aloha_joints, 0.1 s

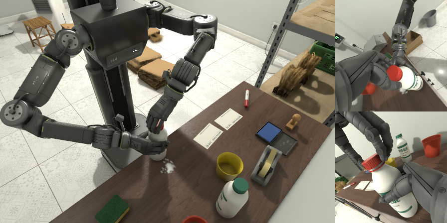R joints 34 61 -53 109 -75 16 -148, 510 -129 911, -2 92 -38, 100 2 0, 66, tips 13 0 106, 17 82 106, 3 75 106, -10 76 103, -24 78 91. L joints 96 9 -95 76 114 -53 -29, 509 -130 991, 0 -3 -100, -1 100 -3, 51, tips 13 -8 104, 18 -71 105, 3 -71 105, -10 -71 102, -23 -72 92. Torso joints 681. Camera 862 -411 1536, -50 46 -73, 67 74 1
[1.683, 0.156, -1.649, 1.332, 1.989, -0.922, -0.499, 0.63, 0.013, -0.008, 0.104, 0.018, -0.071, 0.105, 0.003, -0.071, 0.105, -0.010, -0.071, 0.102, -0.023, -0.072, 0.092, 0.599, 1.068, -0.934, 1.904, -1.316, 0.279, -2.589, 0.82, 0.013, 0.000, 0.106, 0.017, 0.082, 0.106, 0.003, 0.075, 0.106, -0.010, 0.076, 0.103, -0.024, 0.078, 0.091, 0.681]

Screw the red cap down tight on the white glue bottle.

[1.911, 0.160, -1.912, 1.572, 1.645, -0.653, 0.462, 0.63, 0.013, -0.008, 0.104, 0.017, -0.071, 0.105, 0.003, -0.071, 0.105, -0.010, -0.071, 0.102, -0.023, -0.073, 0.091, 0.596, 1.067, -0.932, 1.903, -1.313, 0.278, -2.593, 0.63, 0.012, 0.028, 0.106, 0.016, 0.073, 0.107, 0.004, 0.065, 0.105, -0.010, 0.069, 0.102, -0.024, 0.078, 0.090, 0.681]
